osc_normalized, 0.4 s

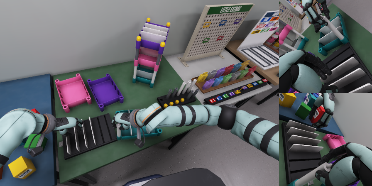R 382 147 903, 3 8 -100, 64 76 8, 5, tips 17 35 101, 21 57 105, 1 47 100. L 402 333 886, 0 0 -100, -42 91 0, 22, tips 12 -22 105, 18 -56 105, 4 -57 105. Base. Camera 154 175 1437, 58 -22 -79, -22 -97 11

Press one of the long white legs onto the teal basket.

[-0.001, 0.001, 0.031, 0.000, 0.000, 0.000, 0.72, -0.004, -0.022, 0.004, 0.003, 0.027, 0.002, -0.007, 0.027, -0.003, 0.000, -0.001, 0.001, 0.000, 0.000, 0.000, 0.46, 0.000, 0.000, 0.000, 0.000, 0.000, 0.000, 0.000, 0.000, 0.000, 0.000, 0.000, 0.000]
